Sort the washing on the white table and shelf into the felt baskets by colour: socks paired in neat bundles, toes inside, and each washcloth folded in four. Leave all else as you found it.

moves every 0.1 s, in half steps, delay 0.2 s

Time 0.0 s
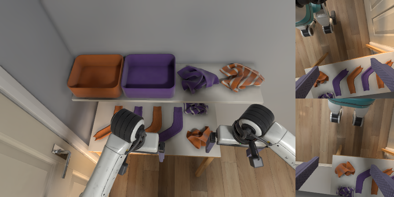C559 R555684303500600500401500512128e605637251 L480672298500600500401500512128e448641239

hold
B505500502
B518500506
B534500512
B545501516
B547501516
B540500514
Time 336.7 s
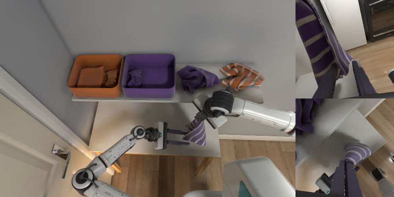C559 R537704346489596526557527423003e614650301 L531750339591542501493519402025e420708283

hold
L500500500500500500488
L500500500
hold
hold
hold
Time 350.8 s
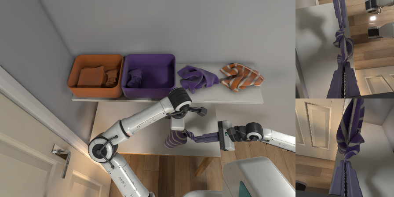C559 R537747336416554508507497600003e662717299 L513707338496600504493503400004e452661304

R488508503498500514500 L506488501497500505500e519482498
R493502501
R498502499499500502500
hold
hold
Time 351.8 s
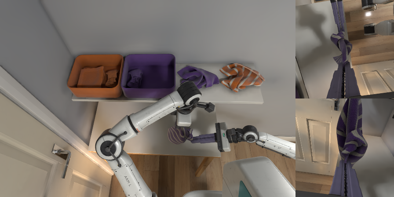C559 R534749337410542506507500600003e661724297 L515704338491600501493500400004e456657304

R500500500
hold
hold
hold
hold
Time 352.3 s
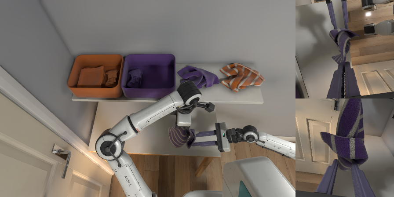C559 R534749337410542506507500600038e661724297 L515704338491600501493500400004e456657304

hold
hold
hold
hold
hold
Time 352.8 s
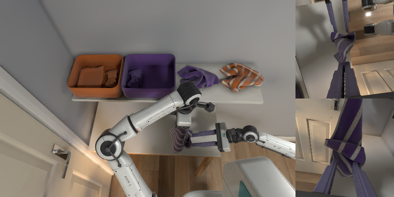C559 R534749337410542506507500600038e661724297 L515704338491600501493500400004e456657304

hold
R513498500500500500503
R528496498500500500507
R538494496
R542494496500500500511
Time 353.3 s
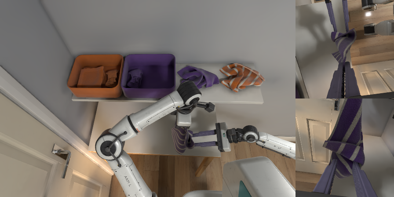C559 R536749337410542506507500600038e663724295 L515704338491600501493500400004e456657304

R544494497
R543494499
R537494498
R526496497
R512498497
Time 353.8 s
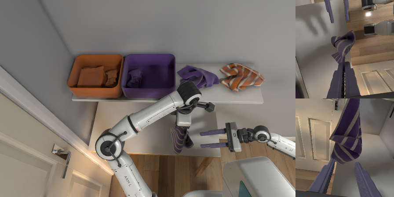C559 R547747336410542507507500600049e670723287 L515704338491600501493500400004e456657304

R504500500500500500503
hold
hold
hold
hold
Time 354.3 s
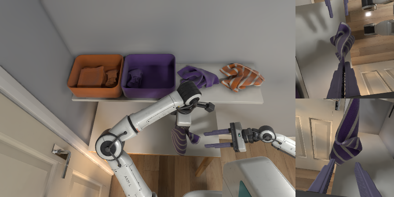C559 R550747336410542507507500600050e671723286 L515704338491600501493500400004e456657304

hold
hold
hold
hold
hold
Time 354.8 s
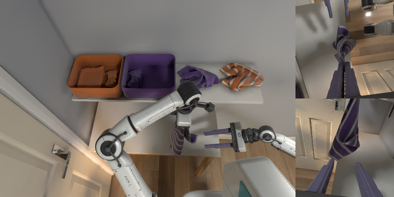C559 R550747336410542506507500600052e671723286 L515704338491600501493500400004e456657304

hold
hold
hold
hold
hold
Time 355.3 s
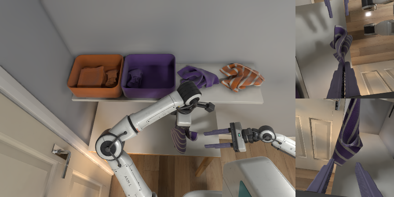C559 R550747336410542506507500600052e671723286 L515704338491600501493500400004e456657304

hold
hold
hold
hold
hold
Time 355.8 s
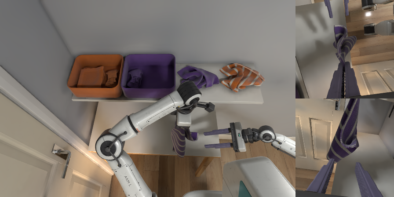C559 R550747336410542506507500600052e671723286 L515704338491600501493500400004e456657304

hold
hold
hold
hold
hold
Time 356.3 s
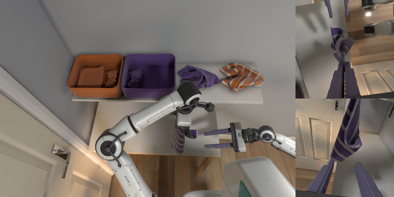C559 R550747336410542506507500600052e671723286 L515704338491600501493500400004e456657304

hold
hold
hold
hold
hold
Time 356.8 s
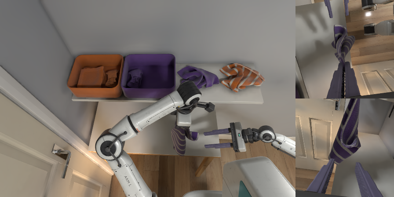C559 R550747336410542506507500600052e671723286 L515704338491600501493500400004e456657304

hold
hold
hold
hold
hold
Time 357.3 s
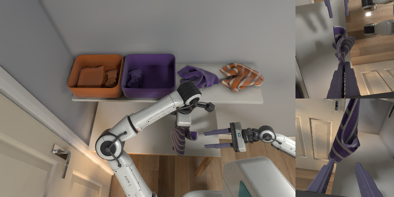C559 R550747336410542506507500600052e671723286 L515704338491600501493500400004e456657304

hold
hold
hold
hold
hold
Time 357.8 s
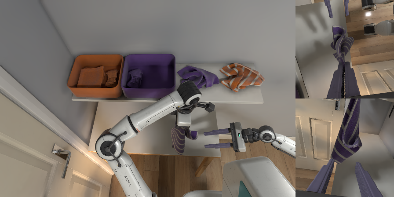C559 R550747336410542506507500600052e671723286 L515704338491600501493500400004e456657304

hold
hold
hold
R500498500507496499500
R499496502517492497497
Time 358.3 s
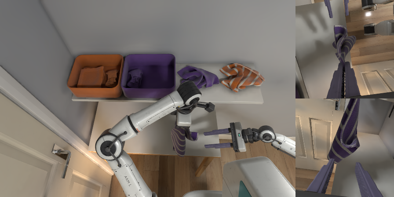C559 R550747336410542506507500600052e671723286 L515704338491600501493500400004e456657304

R499494502526490497500
R501492503530488497500
R501492503532486498500
R499492502533486496497
R499492502533486496500
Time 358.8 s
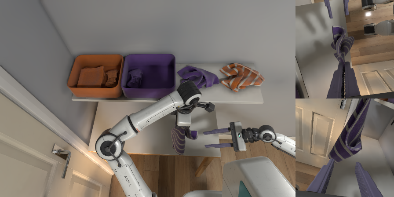C559 R550745336410543507498479598049e671724286 L515704338491600501493500400004e456657304

R501490503535486497500e503496499
R501492503535486497500e503496499
R501492503533486496500
R499492502532486498500
R499492502532486498497
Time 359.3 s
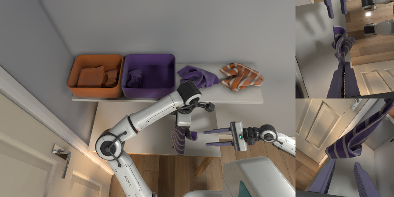C559 R550743337410543509484449584046e671723287 L515704338491600501493500400004e456657304

R499490502533486496500
R499490502533486496500
R499492502533488496500
R499492502532488498497
R501492503532486498500
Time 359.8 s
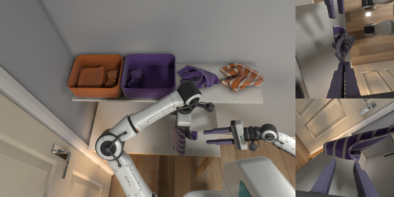C559 R550741337410543511472426561043e670724286 L515704338491600501493500400004e456657304

R501492503533486496500
R498490504535486497500
R499490502535486497497
R497494501533486496500
R495494502532486498497
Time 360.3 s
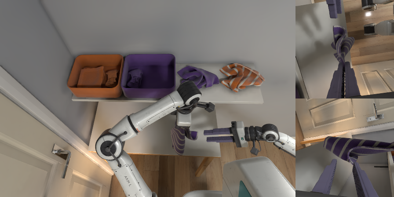C559 R550738338410542513463412529037e670726286 L515704338491600501493500400004e456657304

R492496503532486498500
R488500503533488496497e495502506
R486502502533488496500e495502506
R486500502533486496500e492506507
R488500503530488497500e493508505
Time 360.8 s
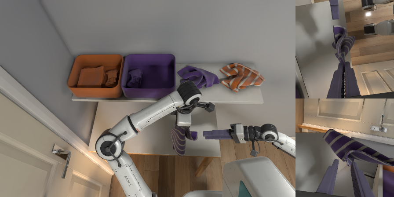C559 R547737338410540514459409495031e669727287 L515704338491600501493500400004e456657304

R490502502526490497497
R491502500519492498500
R493500501513494500500
R497500501507496499500
hold
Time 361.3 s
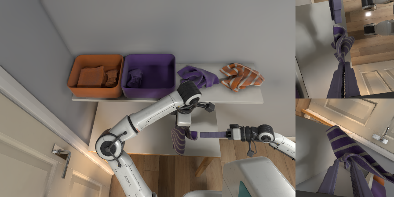C559 R544737339409539515458414469028e667729289 L515704338491600501493500400004e456657304

hold
hold
hold
hold
hold
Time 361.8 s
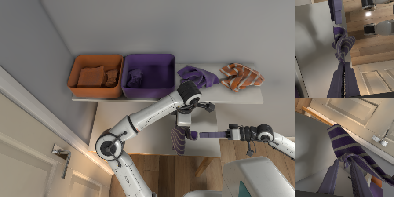C559 R544737339409539514458415467028e666729289 L515704338491600501493500400004e456657304

hold
hold
hold
hold
hold
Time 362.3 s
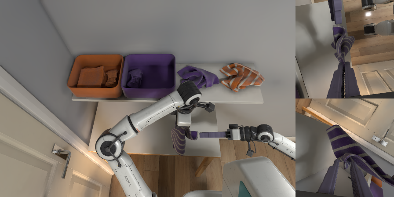C559 R544737339409539514458415467028e666729289 L515704338491600501493500400004e456657304

hold
hold
hold
R482506505500500500497
R465512508
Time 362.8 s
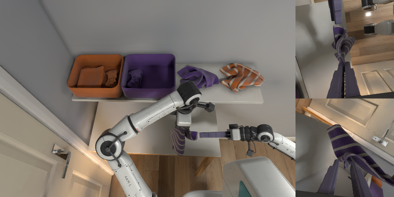C559 R544737339409539514458415467028e666729289 L515704338491600501493500400004e456657304

R460514509
R464512509
R479506507
hold
R500500500
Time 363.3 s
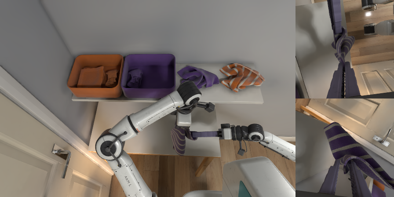C559 R535740341409539514459415467025e660731295 L515704338491600501493500400004e456657304

hold
R500502500500500500497
hold
hold
hold
hold
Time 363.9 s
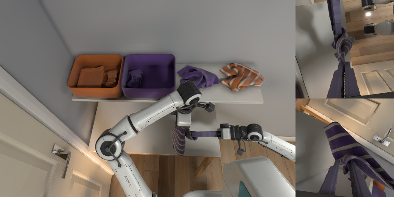C559 R535740341409539514459415467022e660731295 L515704338491600501493500400004e456657304

R500500500500500500490
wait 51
R500500500500500500497
hold
hold
hold
hold
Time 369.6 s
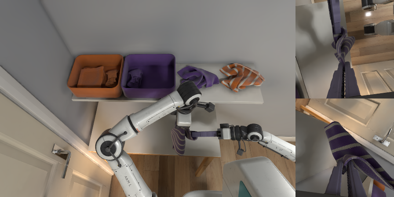C559 R535740341409539514459415467012e660731295 L515704338491600501493500400004e456657304

R500500500500500500497
hold
R500500500500500500497
hold
hold
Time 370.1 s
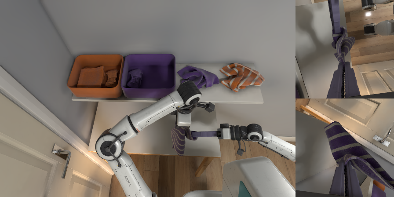C559 R535740341409539514459415467003e660731295 L515704338491600501493500400004e456657304

R500500500500500500507
hold
R503500499498504499500 L500502500
R505500498494510499500 L497506501501500498500e491496491
R511500496488516497500 L494508499503500495500e483494485
R513502495485522495500 L492510498503500493500e477498482
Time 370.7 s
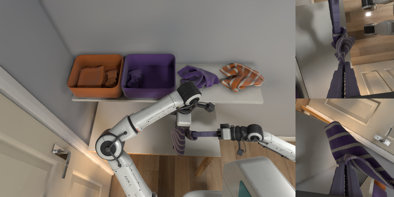C559 R536740341410540517457415470003e661731294 L515705338492600501493500400004e456656304

R515502496482526496500 L492512498503500493500e478502485
R517502497480528495500 L492512498504502495500
R517502497480528495500 L492512498504502495500
R515500496480528495500 L492514498503500493500
R515498496480528495500 L489514499503500493500
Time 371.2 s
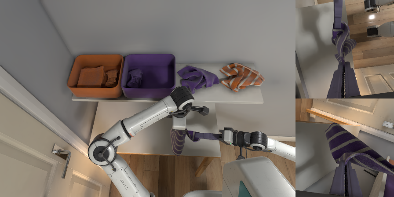C559 R540741340418548531449414496003e664727293 L513708337497600505492505400004e449657300

R515498496478528494500 L489512499505500494500
R515498496478526494500 L492512498504502495500
R513496495480526495500 L492514498503502495500
R513494495482528496500 L491514500503500493500
R514494494480528495500 L491514500503500493500
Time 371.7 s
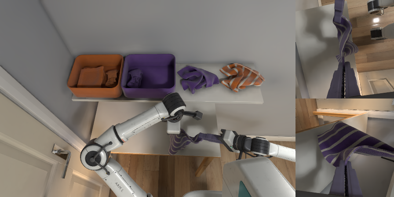C559 R544740339430559540447419526003e661725297 L510712337503600509492509401004e443661297

R514494494480528495500 L491512500504500495500
R513494495480528495500 L491512500504502495500
R513492495480526495500 L492514498505502494500
R512490494480526495500 L490514497503500493500
R512490494480528495500 L490512497503500493500
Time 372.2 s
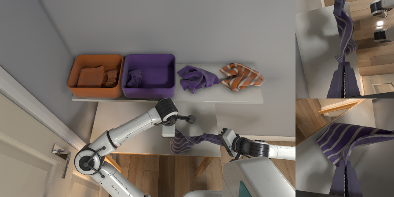C559 R548738337444570545454429553003e655720303 L507716337509599513492514401004e436666294

R512490494481528493500 L491512500505502494500
R510488494481526493500 L491514500504502495500
R509488495480526495500 L492514498503500495500
R509488495480528495500 L491514500503500493500
R510486494480528495500 L491512500505500494500
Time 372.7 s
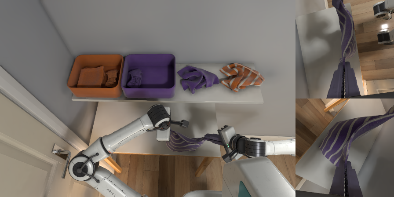C559 R551735336460580544468443575003e646712311 L505720337515597516492518402003e431671290

R507484495480526495500e470456516 L489512499505500494500
R507484495480526495500e480442513 L492512498504502495500
R505482494481528493500e480440510 L492514498503502495500
R505482494482528496500e482440505 L492514498503500493500
R503482495482524496500e481444502 L491512500505500494500
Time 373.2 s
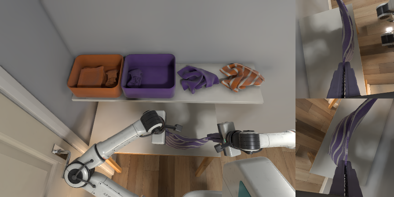C559 R553731334476590536488460591003e639699315 L503723336521596520492522403003e426677286

R503484495484522497500e487448498 L492510498504500495500
R503486495487518496500e488452497 L494510499502500496500
R502490496490514497500e493466497 L496508500502500496500
R501494498494510499500e495480497 L497504501
hold
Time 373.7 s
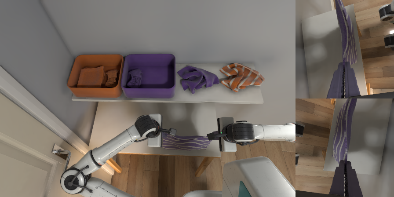C559 R554727333486595527505473596003e635686315 L501726336525594523494525403003e422681282

hold
hold
hold
hold
hold
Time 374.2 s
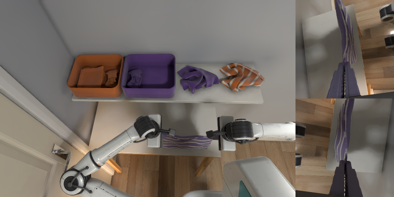C559 R554726333486595527507474596003e635685315 L500726336526594523494526404003e422681281

hold
hold
hold
hold
hold
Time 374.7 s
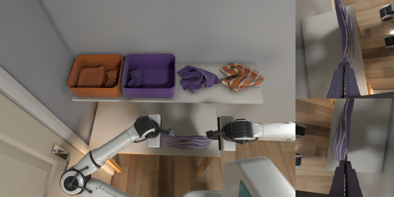C559 R554726333486595527507474596003e635685315 L500726336526594523494526404003e422681281

hold
hold
hold
hold
hold
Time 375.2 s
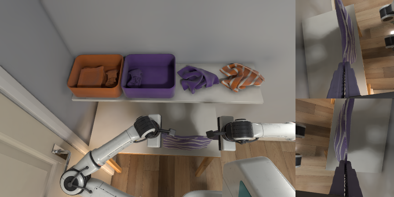C559 R554726333486595527507474596003e635685315 L500726336526594523494526404003e422681281

hold
hold
hold
hold
hold
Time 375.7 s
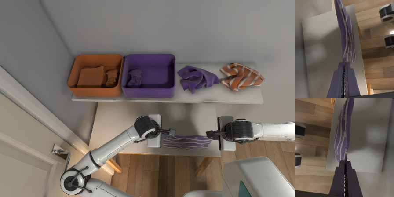C559 R554726333486595527507474596003e635685315 L500726336526594523494526404003e422681281

hold
R500506491 L498508490
R500514478 L497516479
R500524467 L496522467
R500530462 L494528462
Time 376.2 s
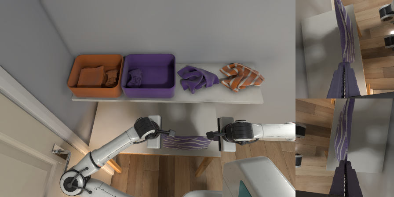C559 R554728330486595527507474596003e635686315 L500728334526594523494526404003e421683280

R500534464 L495534464
R500536473 L497538474501502498500
R502540492502500501500 L499540493503502499500
R501540512504500500500 L501540512504500500500
R502528532504500500500 L502528532506500501500
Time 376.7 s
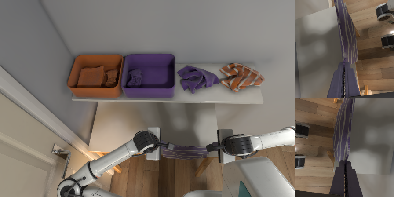C559 R554738323486595528507473596003e636690315 L499738327526593524493527404003e417689274

R503516548505500498500 L502514547506500501500
R505508554507500499500 L502508555507500499500
R505508554507500499500 L502510555507498499500
R503512553509500500500 L504512551509500500500
R502520550511500501500 L503518548512500499500
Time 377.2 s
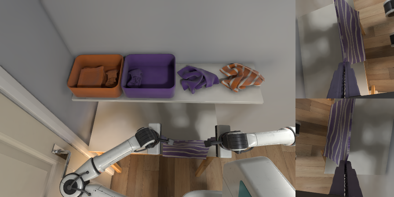C559 R555742335487594533506468595003e638694315 L500743339526592529494532405003e419689279

R504524546511500501500 L502524546512500499500
R503528544512500499500 L502528546512500499500
R503530544512500499500 L502530546512500499500e506500512
R503530544512500499500 L502530546512500499500
R503530544513500500500 L503528544513500500500
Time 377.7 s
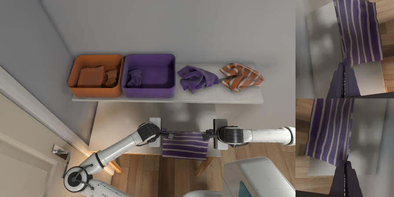C559 R556750348487590542506459591003e639698315 L501750352527589538493541409003e421690284

R503532544513500500500 L502532541513498500500
R502532541513500500500 L502534541514498498500
R502534541513500500500 L502534541514500498500
R502534541513500500500 L502534541514500498500
R503534539513500500500 L501534538514500498500
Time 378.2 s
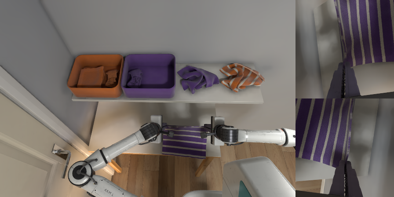C559 R557759360488584552505448585003e639704315 L502759364528583549494552415003e422693288

R503530535513500500500 L503530535513500500500
R501526530512500499500 L501526530511500501500
R502520523507502499500 L502520523507500499500
R501516516504500500500 L500514518505500498500
R500508509 L500508509
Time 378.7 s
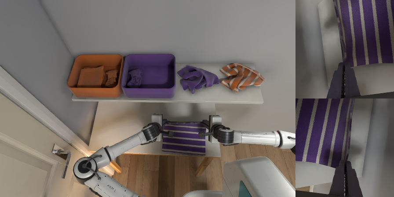C559 R557767370489579561505440580003e639709315 L502767373528577557495561421003e424696292

hold
hold
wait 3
R498500490 L496500494
R494504479 L494504486
R494510471 L493510477
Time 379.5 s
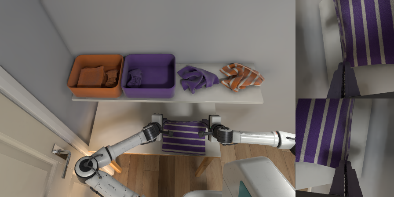C559 R557768370488578561505439579003e639710315 L502768374528576558495561421003e424697292

R494516466 L496516471
R496520462 L498520468e490502484
R498522463 L498520468
R499520466 L498520468
R497522465 L498524468
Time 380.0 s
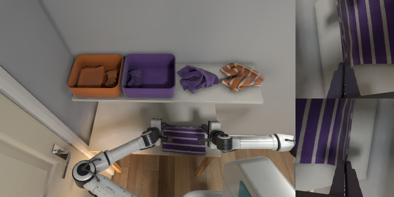C559 R556772362488578561505439579003e639713314 L501772367529576558495562421003e422699287

R497526465e491512500 L497524470
R498526468e491512500 L497526470
R498528468e494514499 L500528469
R499528470e495520497 L497528470
R499528470e497522496 L497528470
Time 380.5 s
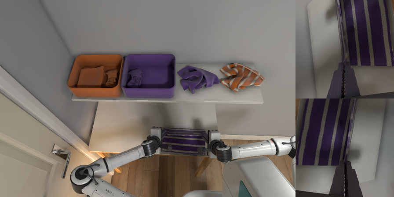C559 R555778352488578561505439579003e638716314 L500778358528576558495562421003e420702283

R499528470e493520497 L499528470
R498526468 L498524468497500501500
R497520465497500501500 L497520465
R497514465494500499500 L497516465495500502500
R498510468491500500500 L498510468491500500500
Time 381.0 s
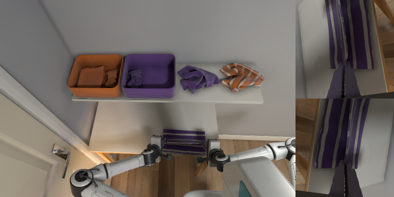C559 R555786343488578561505439579003e636722313 L500786349528577557495561421003e418705280

R499508475493502501500 L499508475491500500500
R500508482496502500500 L500506482
L500504491497500501500
L499502497
R500500500
